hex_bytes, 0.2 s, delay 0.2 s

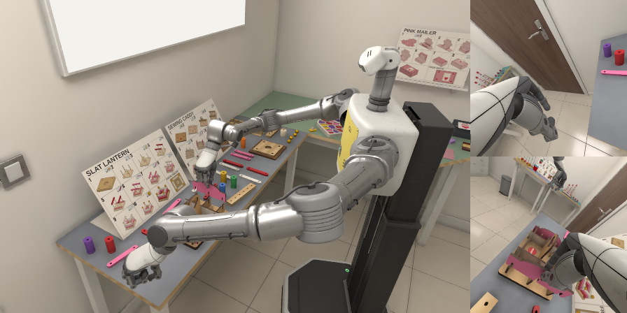R -98 792 1062, 3 100 -2, -54 0 -84, 0, tips 17 41 134, 18 57 135, 7 48 68, -11 39 68. L -235 748 558, 0 100 0, 96 0 28, 6, tips 17 -34 123, 18 -67 124, 7 -47 80, -11 -43 71. Base. Camera 1720, 1 52 85, 100 -2 0

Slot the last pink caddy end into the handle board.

7FE8037F97F58047F6FFF800800800800800800800800800800800800800800800800800800F07800800800800800800800800800800800800800800800
